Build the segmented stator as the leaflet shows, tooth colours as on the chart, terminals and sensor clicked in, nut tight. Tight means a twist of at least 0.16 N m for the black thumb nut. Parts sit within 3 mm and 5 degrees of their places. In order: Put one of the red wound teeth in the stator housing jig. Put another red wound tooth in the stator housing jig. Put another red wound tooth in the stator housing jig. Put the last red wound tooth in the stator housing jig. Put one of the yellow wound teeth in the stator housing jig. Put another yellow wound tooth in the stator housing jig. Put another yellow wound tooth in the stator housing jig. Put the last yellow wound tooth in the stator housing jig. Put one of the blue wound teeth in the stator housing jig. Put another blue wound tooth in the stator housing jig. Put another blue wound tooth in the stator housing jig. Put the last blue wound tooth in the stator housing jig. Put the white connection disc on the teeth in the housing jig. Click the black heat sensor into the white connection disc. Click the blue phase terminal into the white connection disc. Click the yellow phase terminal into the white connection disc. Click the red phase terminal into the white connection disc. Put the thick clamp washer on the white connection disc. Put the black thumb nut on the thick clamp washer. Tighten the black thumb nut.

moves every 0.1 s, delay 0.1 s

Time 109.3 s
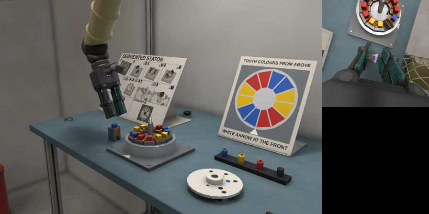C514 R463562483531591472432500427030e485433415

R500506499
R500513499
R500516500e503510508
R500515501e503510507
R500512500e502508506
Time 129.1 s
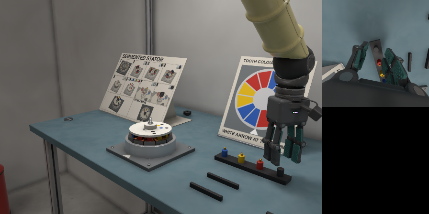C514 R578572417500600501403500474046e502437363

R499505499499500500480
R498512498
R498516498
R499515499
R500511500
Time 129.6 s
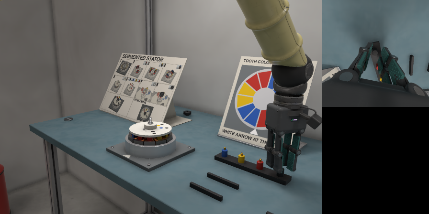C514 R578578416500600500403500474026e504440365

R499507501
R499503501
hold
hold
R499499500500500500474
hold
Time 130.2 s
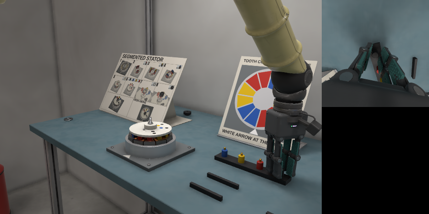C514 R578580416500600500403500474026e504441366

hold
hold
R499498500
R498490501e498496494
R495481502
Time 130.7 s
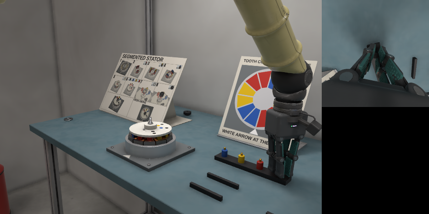C514 R578579416500600500403500474012e504440365

R482475507
R468474514
R455475520500500500500e477466506
R446477523e474464508
R442480523e473465512
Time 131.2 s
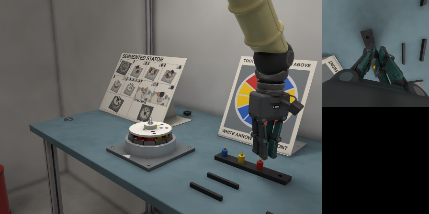C514 R562567423501600500403501474012e493424367

R441482524e472468515
R441484526e472471517
R441486526e472473518
R440488526e472475520
R440491525e472477521
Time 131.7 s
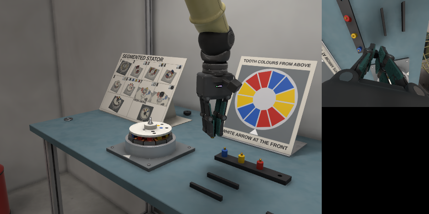C514 R530558435501600500403501474012e477408377

R442494525e473481522
R446496523e475484521
R454500520e480489520
R463504516e486494518
R475509511
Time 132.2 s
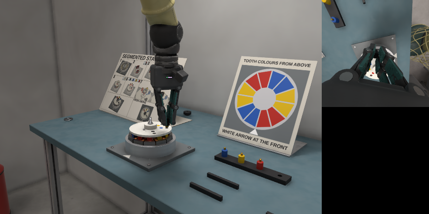C514 R502556446501600500403500474012e464400389

R487511506
R495508503
hold
R499500500
hold
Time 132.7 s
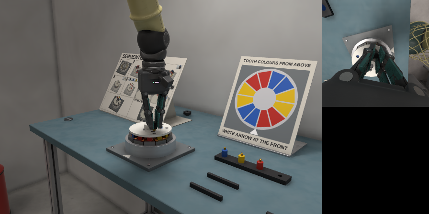C514 R497560449500600500403500474012e464401392

hold
hold
R500501500
R500504500501500500500
R500505501502500500500
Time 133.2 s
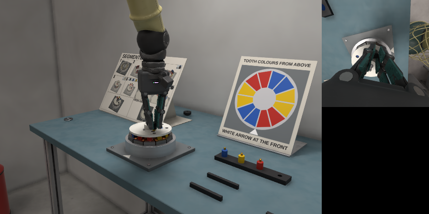C514 R497561449500600501403500474012e464401392

R500506500
R500505500
R499505500
R499505501
R500506500
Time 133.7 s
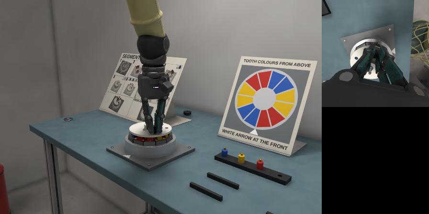C514 R497563449500600502403500474012e466403394

R500507500
R500500500
hold
hold
hold
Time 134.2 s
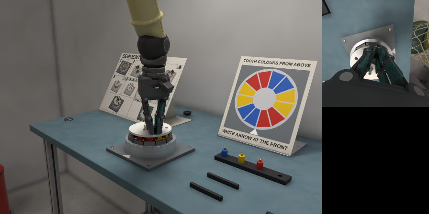C514 R497564449499600502403500474012e466403393

hold
hold
hold
R500499500
R500498500
hold
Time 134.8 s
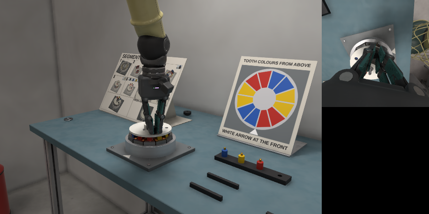C514 R497563449500600502403500474012e465403394

hold
hold
R499499500500500500514
hold
hold
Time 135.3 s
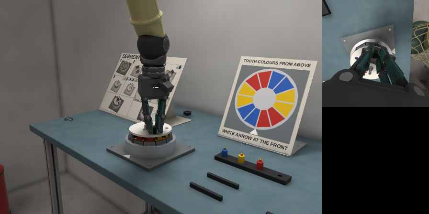C514 R497563448500600502403500474026e465402394

hold
hold
hold
R500491500
R500482500
R502479500
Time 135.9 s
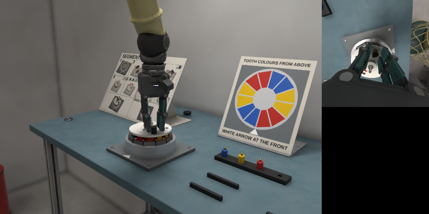C514 R497559448500600502403500474026e463400391

R506483500
R519491499e508502487
R533499498500502500500e518510489
R546506497500504500500e524517494
R554511496499506500500e528522498
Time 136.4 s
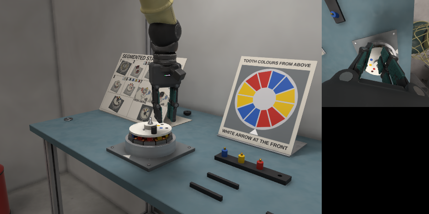C514 R510556448500600502403500477026e469403386

R557514496499507500500
R556516496500507499500
R552517496500506499500
R547517497499506499500
R538517498499504499500e521524504
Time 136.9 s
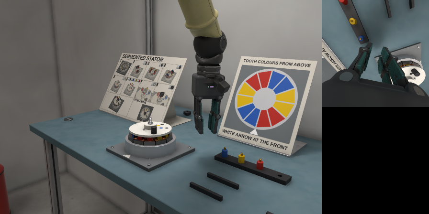C514 R539564446499600500401499489026e484417387

R529516499500502499500
R518514498
R509512499
R503507501
hold
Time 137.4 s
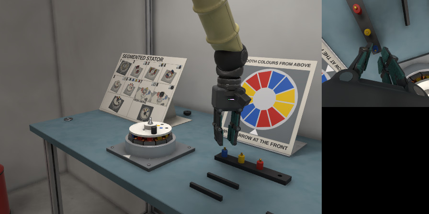C514 R549572446499600500400500491026e490425388

hold
hold
hold
R499507499
R499513497
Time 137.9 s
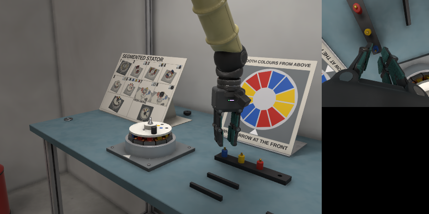C514 R549572445500600500400500491026e491426389

R499517498
R500516499
R499513500
R499508500
R499504500
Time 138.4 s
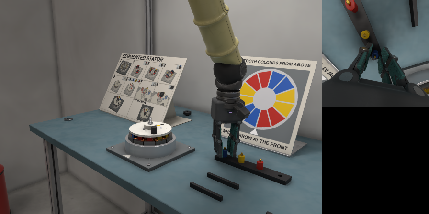C514 R549580445500600500400500491026e493430391

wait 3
R500499500500500500474
hold
hold
R499500501
hold
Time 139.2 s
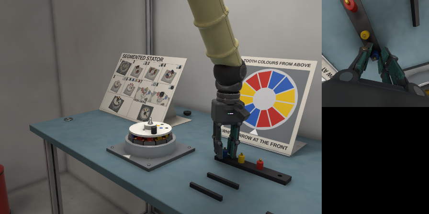C514 R549581445500600500400500491026e493430391

hold
hold
hold
hold
hold
R499495500e499497496
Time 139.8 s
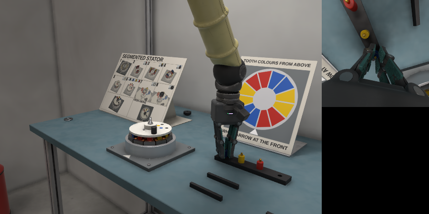C514 R548580445500600500400500491012e493430392

R498486500e496492494
R489478503e489484496
R475473510e481476502
R460472517e473471508
R450471521e468468511
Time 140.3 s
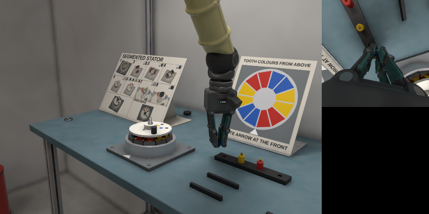C514 R539570449500600501400500491012e485420391

R446473521e466469513
R447476521e467472513
R452483519e471478512
R459489517e477484511
R469495512e484491509
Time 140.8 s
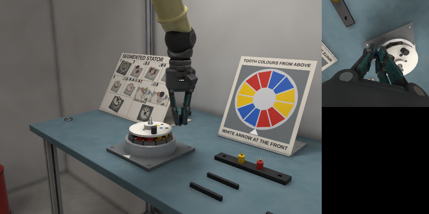C514 R512559458501600500400501491012e468406398

R480501508e492497508
R489505504e498501505
R496504502e501501503
Re501501500
hold
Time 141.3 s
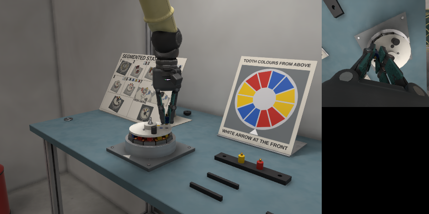C514 R506560461500600500400500491012e466405401

hold
hold
hold
R500502500
R499504501501500500500
R499505501
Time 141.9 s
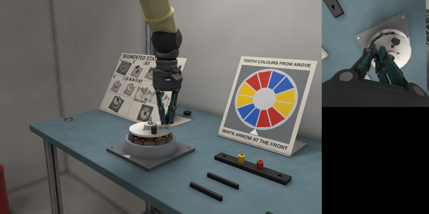C514 R506561461500600501400500491012e466406401

R500505501
R500505500
R500505500
R500506500
R500506500
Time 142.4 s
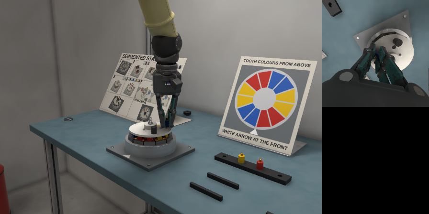C514 R506564461500600501400500491012e467408403

R499506500
R499506500
hold
R500500500
hold
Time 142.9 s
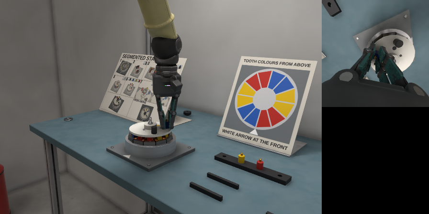C514 R506564461500600501400500491012e467408403

hold
hold
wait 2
R499499501
R499498501
R499498500501500500500
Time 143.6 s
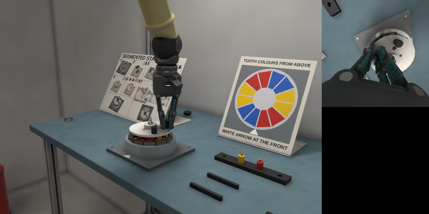C514 R506564461500600501400500490012e467408403

hold
R500499500
hold
hold
R499499500500500500515
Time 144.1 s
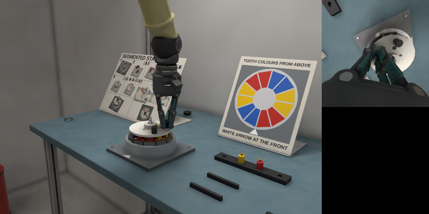C514 R506564461500600502400500491012e467408403

R499499500500500500514
hold
hold
hold
R500500500
hold
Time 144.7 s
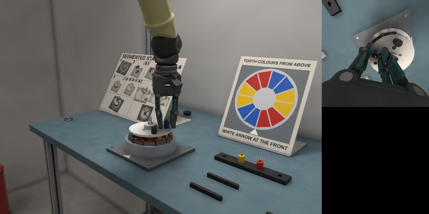C514 R506564461500600502400500490026e467407403

hold
R500490500
R500480500
R502477499
R506481496
R520489490500498500500e509500481
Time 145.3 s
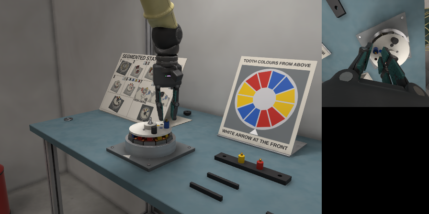C514 R507555460500600502400500491026e464403398

R535496483500494500500e521508475
R547503476499488500500e531516471
R554507473499483500500
R557511472499481500500
R556514472500480499500e536530468
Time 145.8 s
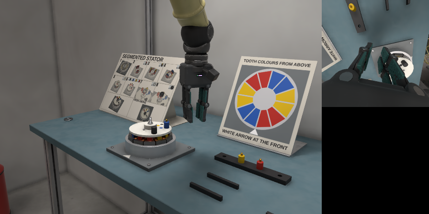C514 R533557448499600501406499467026e481413383

R552517474500481499500e534531470
R547519476499483499500e530531477
R538520482499488499500e524528486
R528520487500493499500
R516517493500496499500
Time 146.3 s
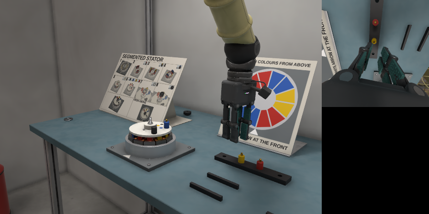C514 R556567437499600500418499443026e496429371

R507514497
R502508500
R500503501
R499500501
hold
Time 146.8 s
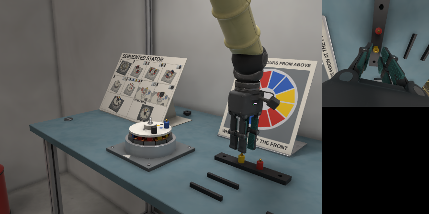C514 R558572436500600500418500442026e498432372

hold
hold
R499505499
R499512498
R499515499
R499514500
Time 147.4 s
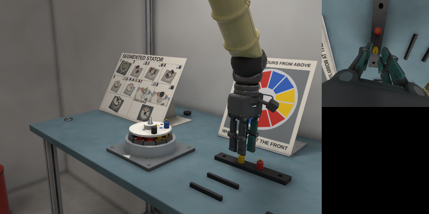C514 R558576436500600500418500442026e499434373

R499511500
R499507500e503505500
R500503501e502503498
R500501500
hold
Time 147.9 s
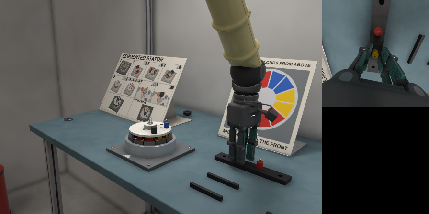C514 R558580436500600500418500442026e501436374

hold
R499499501500500500474
hold
hold
hold
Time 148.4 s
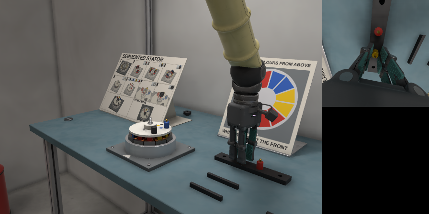C514 R558580436500600500418500442012e501436374

R499498500
R498490500
R496481502
R485473509
R473469517e482475504
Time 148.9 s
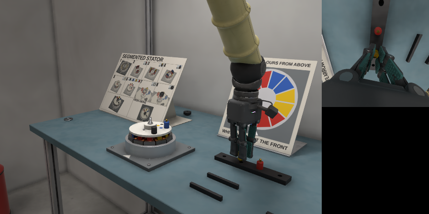C514 R557574436500600500418500442012e497431373

R463468524e478471509
R456470528500500500500e475471513
R452474531e474472517
R450478532e474475519
R449481532e475477520
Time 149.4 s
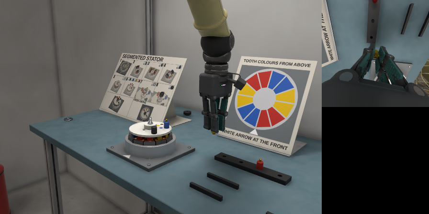C514 R535559450501600500418501442012e483415381

R449484532e475480521
R451490531e477484523
R455496529e480489523
R463504524e486495523
R472511518e492501521
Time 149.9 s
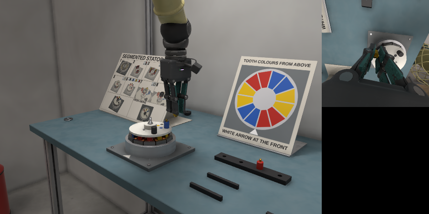C514 R509553466501600500418501442012e471407394

R484515510e499505516
R493514504e502506510
R498509501e503504504
R499504500
hold
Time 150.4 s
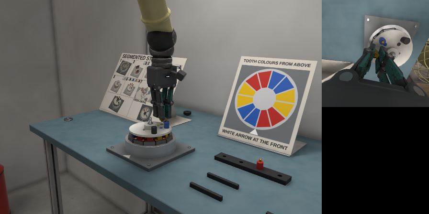C514 R503560469500600500418500442012e471409399

hold
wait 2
R499502501
R499504502
R499505502500500501500
R499505501
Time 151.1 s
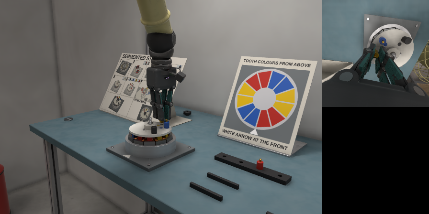C514 R502561470500600500418500442012e471410400

R500505499
R500506499
R499506500
R499506501
hold
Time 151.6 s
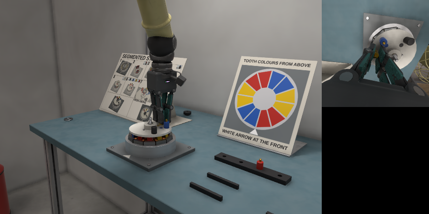C514 R502563470500600500418500442012e472411402

R500500500
hold
hold
hold
hold
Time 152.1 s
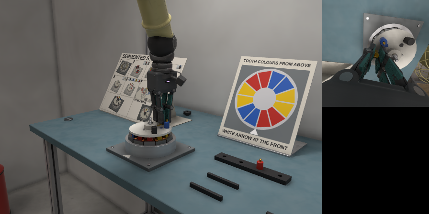C514 R502563470499600500418500442012e472411401

hold
R499499501
R499498501
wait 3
R500499500500500500514
hold
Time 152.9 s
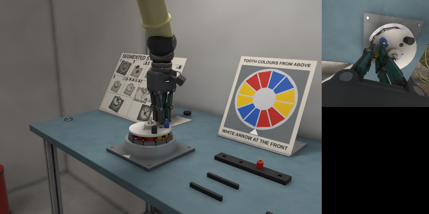C514 R502563470500600501418500442013e472411401

hold
hold
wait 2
R499489500
R500479499
R504475496
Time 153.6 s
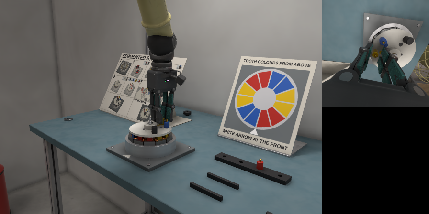C514 R502560470499600501418500442026e470408399

R512479491500499500500
R528487482500495500500e513501471
R541495472500491500500e524509464
R550501465500486500500e530516460
R553505463499482500500e532522458
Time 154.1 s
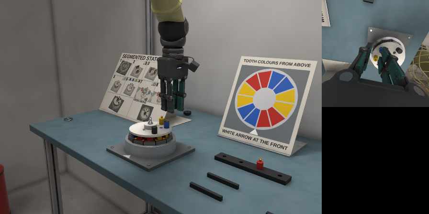C514 R516552460499600501424500434026e478410382

R553508464499480499500e531526459
R553510464500480499500e529527462
R553513463500480499500e527529464
R552516464499480499500e526531467
R550518466499481499500e524532471
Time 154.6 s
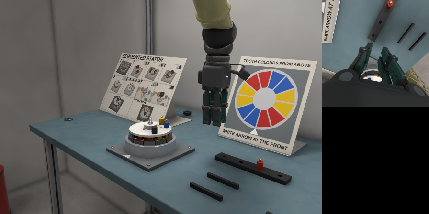C514 R546558441499600501454500411026e495426361

R546519469500484499500e520531476
R538519475500489499500e516527484
R528518481500493499500e513522491
R517517490e509515498
R508515495e505510502
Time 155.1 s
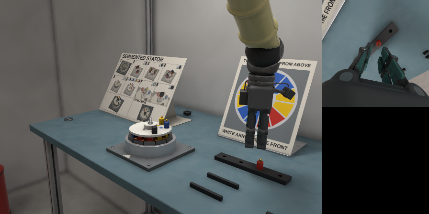C514 R567568427499600501474500403026e504440353

R502509499e502504503
Re501501502
R499499501
hold
hold
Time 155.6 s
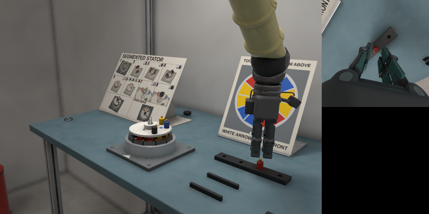C514 R568572426500600501474500403026e504441354

hold
R499505500
R499512499
R500516499
R500515500
R499511501
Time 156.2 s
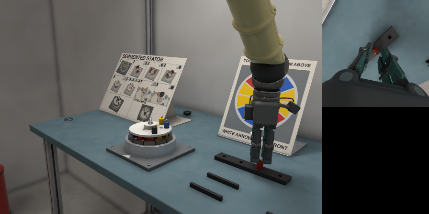C514 R568577426500600500474500403026e506444356

R499507501e503505501
R499503500e502503499
Re500501499
hold
hold
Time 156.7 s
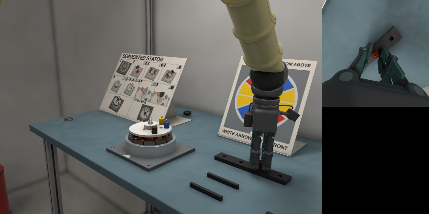C514 R568580426500600501474500403026e507445356

hold
hold
R500500500500500500474
hold
hold
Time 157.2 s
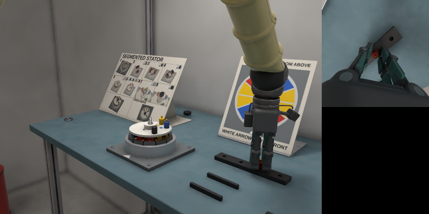C514 R568580426500600501474500403013e507446356

R499499501
hold
hold
R499494500
R498486501
